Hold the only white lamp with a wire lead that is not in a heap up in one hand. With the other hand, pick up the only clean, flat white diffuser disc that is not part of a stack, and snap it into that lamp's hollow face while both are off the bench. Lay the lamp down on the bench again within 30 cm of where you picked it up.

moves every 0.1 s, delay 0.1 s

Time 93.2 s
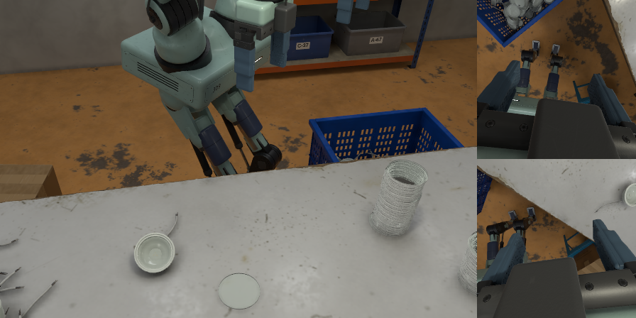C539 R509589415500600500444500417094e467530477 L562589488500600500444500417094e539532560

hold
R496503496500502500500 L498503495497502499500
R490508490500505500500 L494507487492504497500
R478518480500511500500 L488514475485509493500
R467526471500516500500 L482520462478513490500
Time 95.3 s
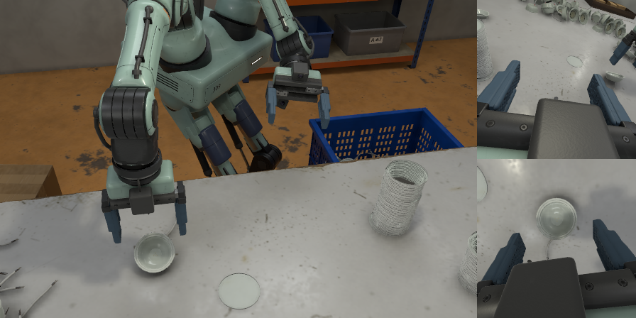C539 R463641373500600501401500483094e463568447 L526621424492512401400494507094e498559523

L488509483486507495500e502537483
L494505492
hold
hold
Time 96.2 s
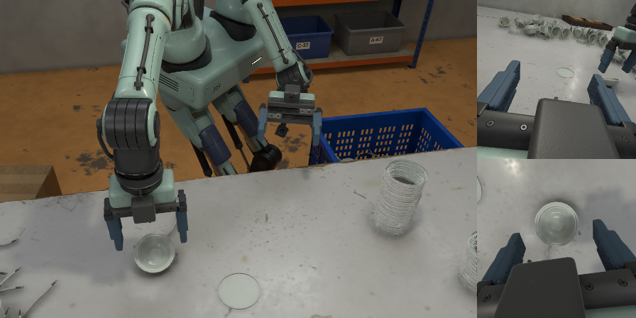C539 R463646374500600500401500484094e463570446 L523623420487500401401500513094e499569519

R500521501500501500500
hold
hold
R500500500
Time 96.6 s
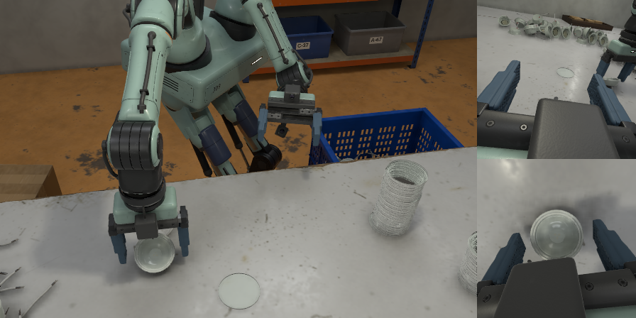C539 R463653374500600500401500485094e463572445 L523623420487500401401500513094e499569519

hold
R501500500500500500460
R501500500500500500460
R500500500500500500460
R500500500500500500460
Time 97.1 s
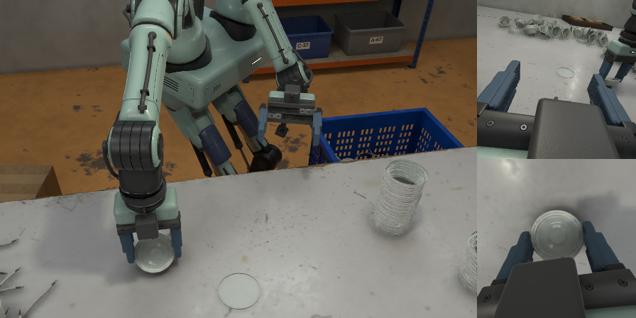C539 R463653374500600500401500485068e463572445 L523623420487500401401500513094e499569519

R500499500500500500490
R500490500500500500490
R502478500499500500490
R509461501497500500500
R519450504495500500500
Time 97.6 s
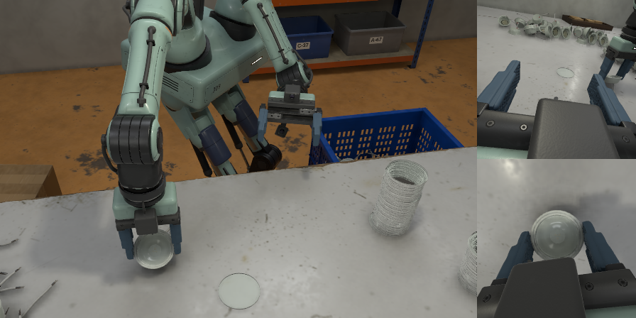C539 R464647374500600499401500485068e463569447 L523623420487500401401500513094e499569519

R536450507492500499500
R550457510489501499500
R562468513486501498500
R568474514485501498500
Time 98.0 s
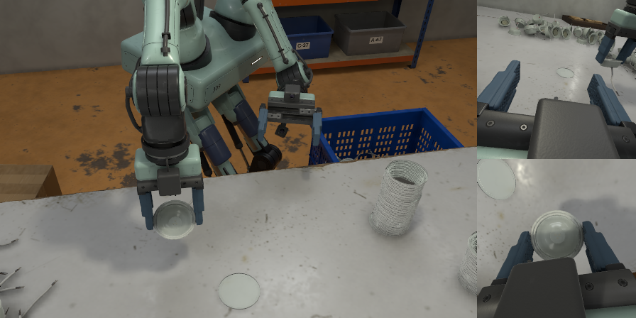C539 R479632377501599487401500486068e469553455 L523623420487500401401500513094e499569519

R570478515484501498500
R571479515484501498500
R570480517484501497500
R567480521485500497500
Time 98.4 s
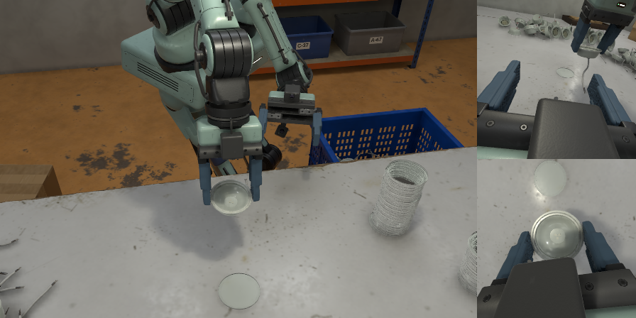C539 R503624382504595469401499487068e476542466 L523623420487500401401500513094e499569519

R557481532487500498500
R544482542491500499500
R528486543495501499500 L500500500
R515491537
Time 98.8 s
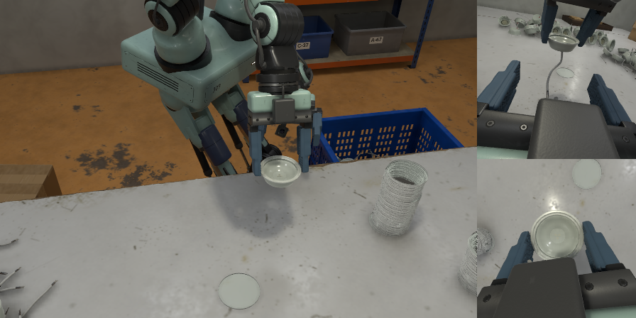C539 R519618394505590457401500487068e478534476 L523623420487500401401500513094e499569519

R506496522
R502499510500500500500
hold
hold
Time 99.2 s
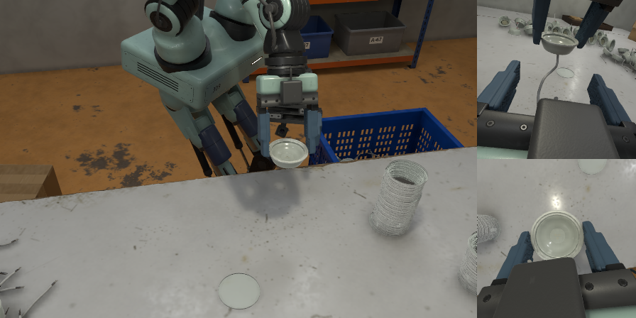C539 R521617400506590457401500487068e477532479 L523623420487500401401500513094e499569518

hold
L499500492499500500482
L498501483
R500500500 L496501469
L495502460
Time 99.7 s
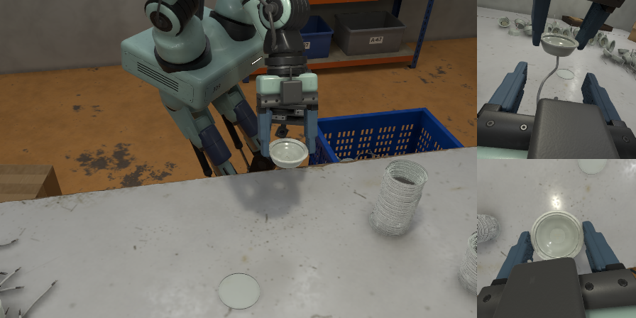C539 R521617400506590457401500487068e477532479 L523623416487499401401500513076e500571517

L494501457
L495501460
L496500467
L497499474
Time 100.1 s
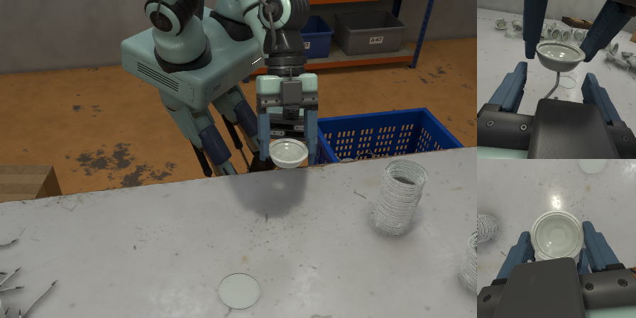C539 R521617400506590457401500487068e477532479 L521623402487499401401500513076e503580515

L497500484
L499500492499500500500
hold
hold
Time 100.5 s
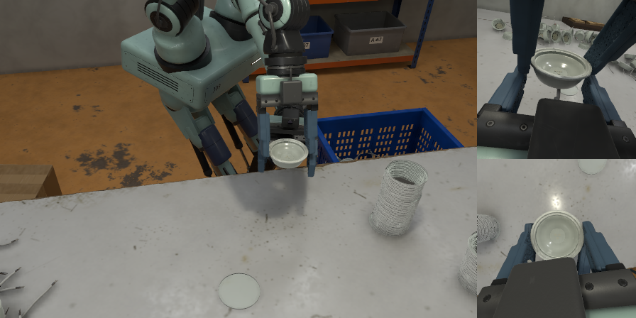C539 R521617400506590457401500488068e477532479 L520623397487499401401500513076e505584514

hold
L500500500500500500460
L500500500500500500460
L500500500500500500460
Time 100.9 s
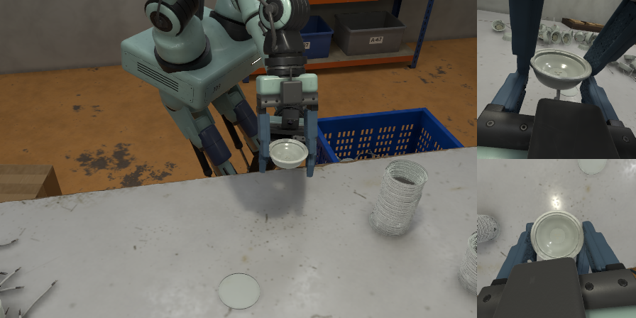C539 R521617400506590457401500487068e477532479 L520623397487499401401500513054e505584514

L500500500500500500490
L500500500500500500490
L500500500500500500490
hold
hold
R500500500500500500526
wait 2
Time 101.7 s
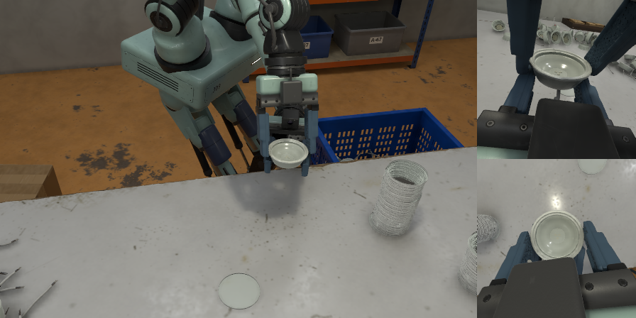C539 R521617400506590457401500487094e477532479 L520623397487499401401500513053e505584514

hold
R499495497
R497487492
R492484477
R485489458502500500500
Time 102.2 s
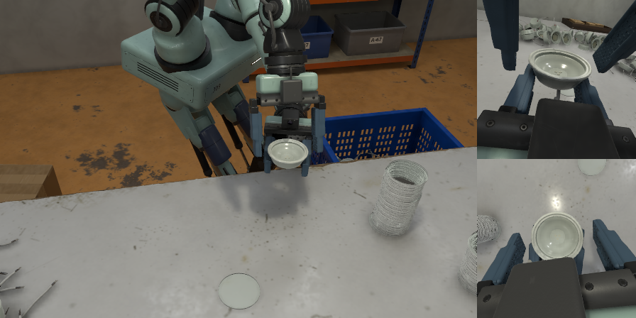C539 R520615398506590457401500487094e476532478 L520623397487499401401500513053e505584514

R479501442503500501500
R475513434504500501500
R474527436504500501500
R473541443504500500500
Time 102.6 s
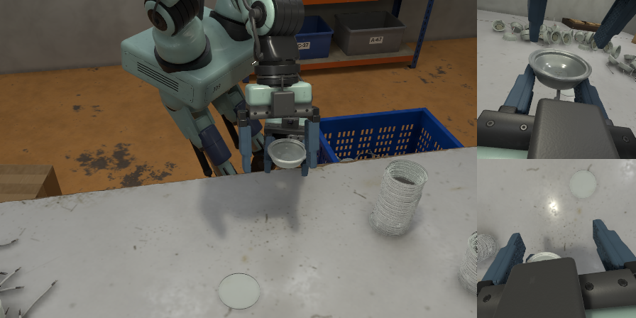C539 R514615380504592460401499488094e481543466 L520623397487499401401500513053e505584514

R473553451503500500500
R474561458503500500500
R478564465502500500500
R483565472502500500500
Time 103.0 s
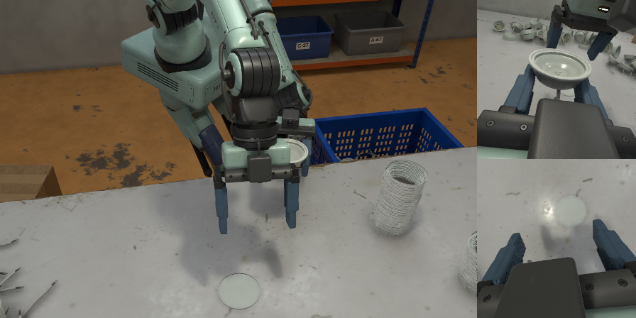C539 R505633363504593465401500488094e481563452 L520623397487499401401500513053e505584514

R488559481
R493549490
R497533496500500500500
R500518499
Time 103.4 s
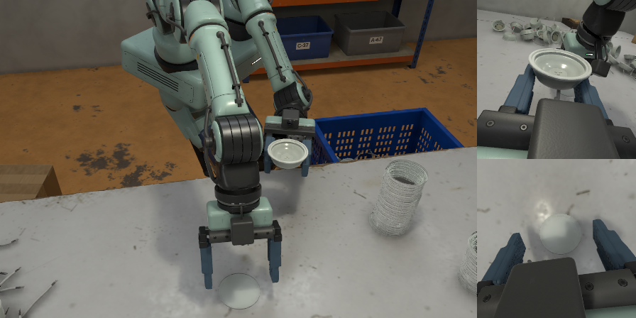C539 R501652357504594466401500488094e480578447 L520623397487499401401500513053e505584514

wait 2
R500500500
hold
R499501500
R499503501
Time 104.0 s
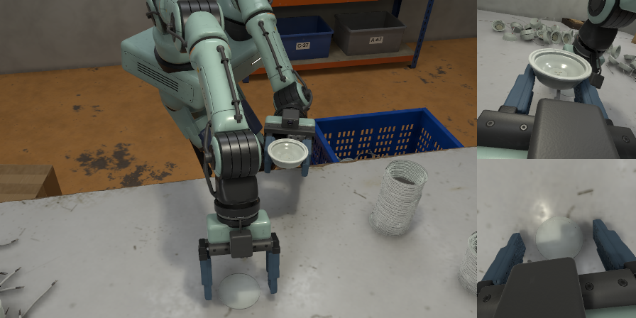C539 R501655357504594466401500488094e480580446 L520623397487499401401500513053e505584514

R499505502
R500506502
R500506501
R500507500
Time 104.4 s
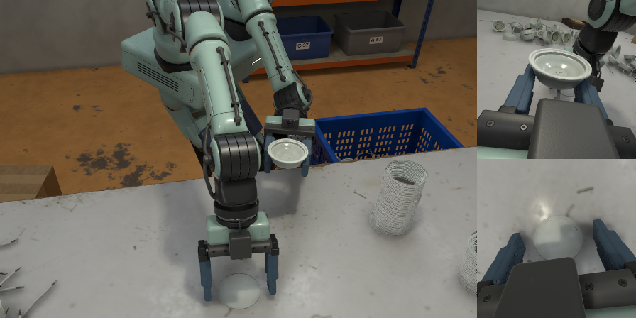C539 R500657357504594466401500488094e480580446 L520623397487499401401500513053e505584514

R500507500
R500500500
hold
hold
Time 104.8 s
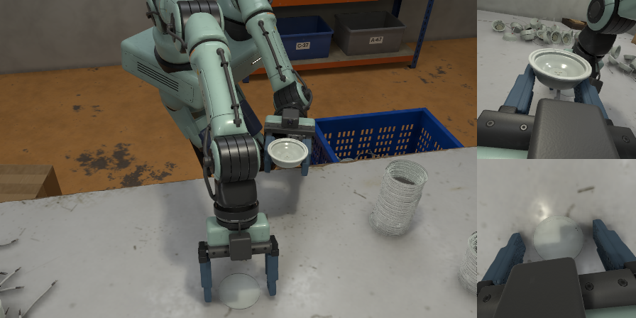C539 R500657357504594466401500488094e480580446 L520623397487499401401500513053e505584514

hold
hold
hold
R500500500500500500460
R500500499500500500460
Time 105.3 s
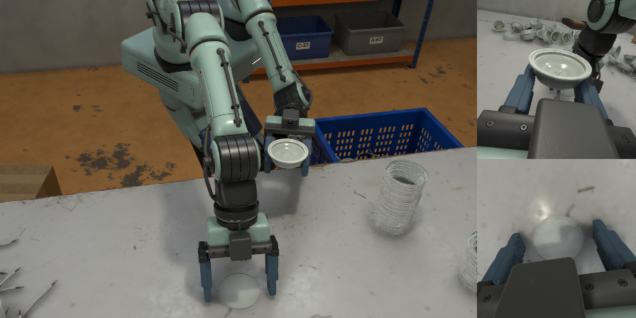C539 R500657357504594466401500488077e480580446 L520623397487499401401500513053e505584514

R500500499500500500460
R500500500500500500490
R500500500500500500490
R500492500500500500490
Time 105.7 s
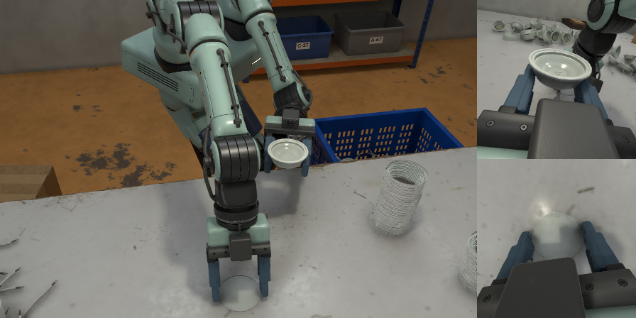C539 R500657357504594466401500488068e480580446 L520623397487499401401500513053e505584514

R500481500
R502462503
R506446508
R512434516
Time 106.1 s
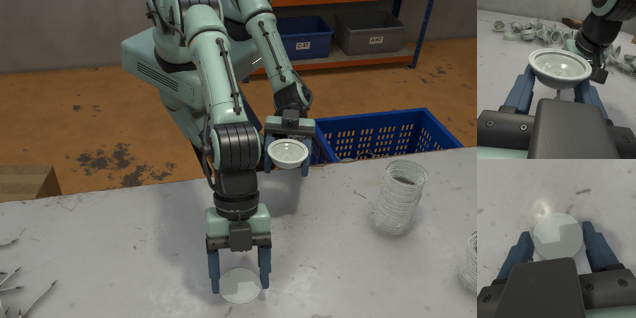C539 R501647358504594466401500488068e480573448 L520623397487499401401500513053e505584514

R516429522
R520430529
R521432533
R524440542500500500500
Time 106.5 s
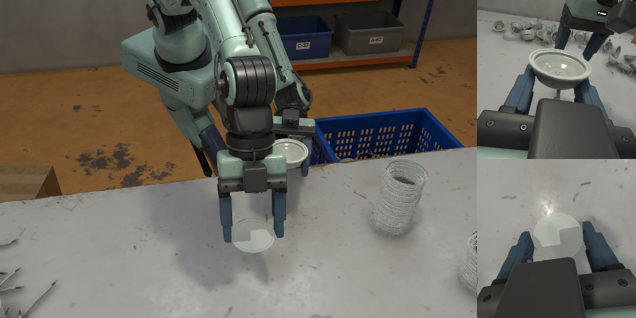C539 R507624366504594466401500488068e481556456 L520623397487499401401500513053e505584514

R526451551
R528468560
R527483565
R523495559500500501500
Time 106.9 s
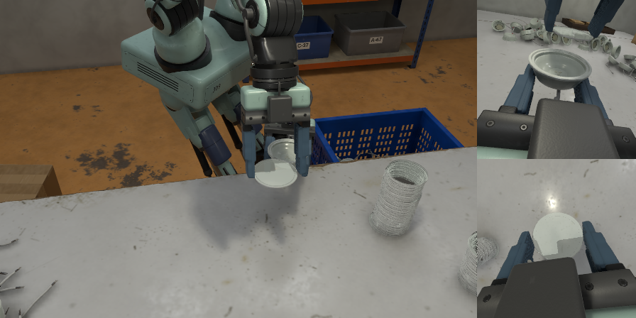C539 R516610385504594465401500488068e479539470 L520623397487499401401500513053e505584514

R518501547
R511502529
R505502515
hold
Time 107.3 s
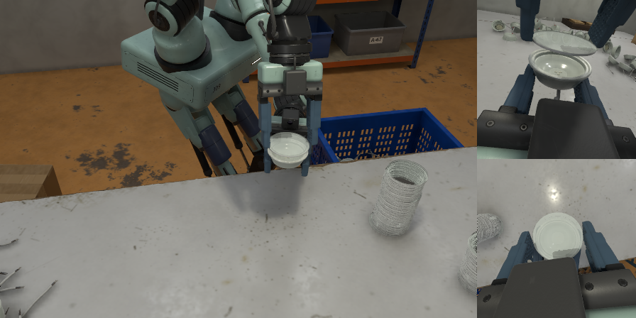C539 R521610398504594465401499488068e477533477 L520623397487499401401500513053e505584514

hold
hold
R501504501
R501509503
R500512504
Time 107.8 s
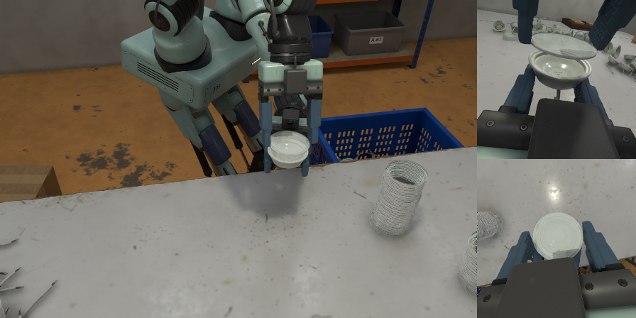C539 R521611398504594465401499488068e477533477 L520623397487499401401500513053e505584514

R500511503
R500507501
hold
hold
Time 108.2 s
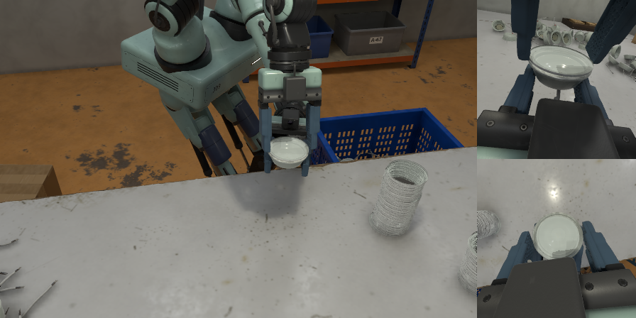C539 R521614399504594465401499488068e478533477 L520623397487499401401500513053e505584514

hold
R500500500500500500512
hold
hold
hold
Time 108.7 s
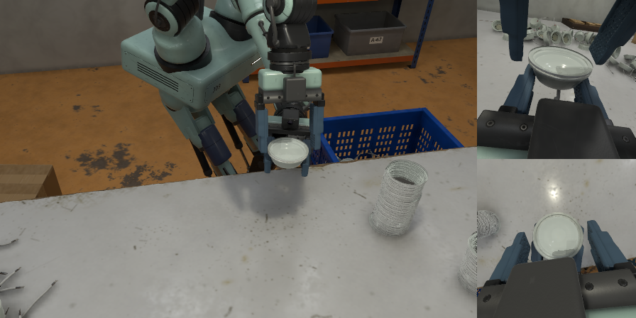C539 R521614399504594465401499488080e478533477 L520623397487499401401500513053e505584514

hold
R500498500504500500500
R499497501510500501500
R499497502518500502500
R499499503524500503500
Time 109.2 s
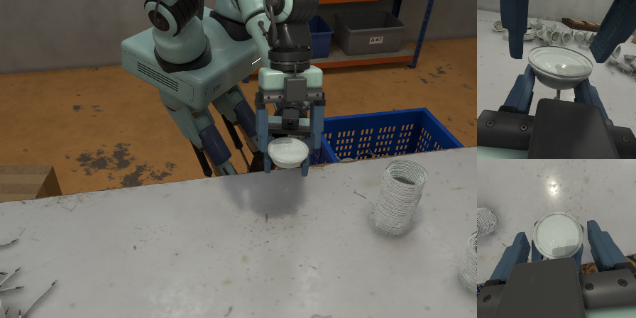C539 R521614399503597474401499488080e479536474 L520623397487499401401500513053e505584514

R501500504523500502500
R501500503519500502500
R500500502512500501500
hold
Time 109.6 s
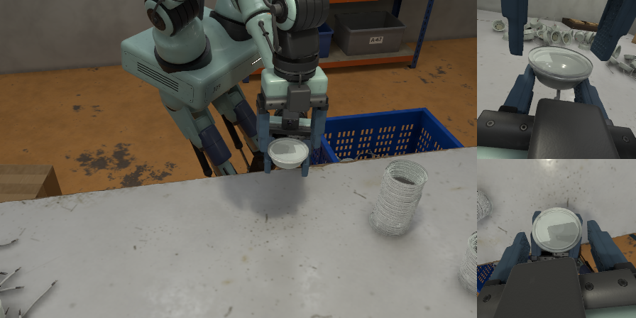C539 R521613400500600497401500488080e484545467 L520623397487499401401500513053e505584514

hold
hold
hold
R500500500500500500460
R500500500500500500460
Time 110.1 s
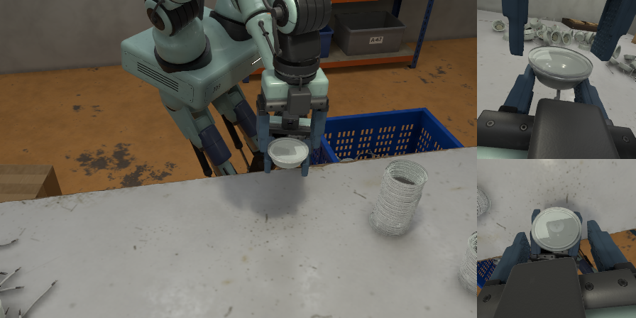C539 R521614400500600499401500488075e485546466 L520623397487499401401500513053e505584514

R500500500500500500470
hold
hold
hold
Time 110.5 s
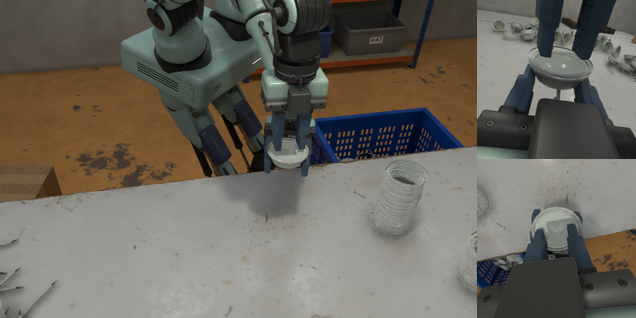C539 R521614400500600499401500488030e485546466 L520623397487499401401500513053e505584514

R500502500
R500504500
R500508500
R500512500
R500514500
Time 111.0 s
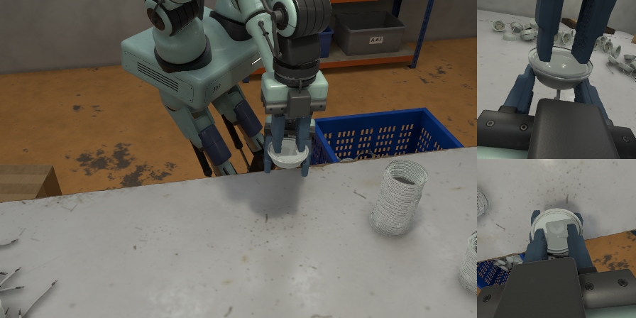C539 R521615400500600499401500488030e485546466 L520624397487499401401500513053e505584514

R500515500
R500515500
R499516500
R499515500
